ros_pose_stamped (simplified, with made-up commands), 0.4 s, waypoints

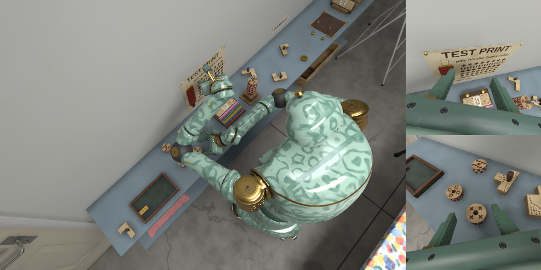R 416 243 65, 40 65 -64, 85 -52 0, 67. L 565 67 329, 75 -19 -63, -24 -97 0, 67. Base. Camera 29 382 1182, 36 -15 -92, -57 -82 -9
right_pose: {position: {x: 0.4163, y: 0.2434, z: 0.0654}, orientation: {x: -0.791, y: -0.442, z: -0.369, w: 0.207}}
right_gripper: {position: 0.0669}
left_pose: {position: {x: 0.5649, y: 0.0675, z: 0.3291}, orientation: {x: 0.896, y: -0.109, z: 0.427, w: 0.052}}
left_gripper: {position: 0.0675}
base: {forward: 0.0000, left: 0.0000, turn_left: 0.000}

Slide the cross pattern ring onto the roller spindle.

right_pose: {position: {x: 0.4286, y: 0.2619, z: 0.0179}, orientation: {x: -0.789, y: -0.445, z: -0.368, w: 0.209}}
left_pose: {position: {x: 0.5650, y: 0.0676, z: 0.3290}, orientation: {x: 0.896, y: -0.109, z: 0.426, w: 0.052}}
base: {forward: -0.0001, left: -0.0001, turn_left: 0.000}
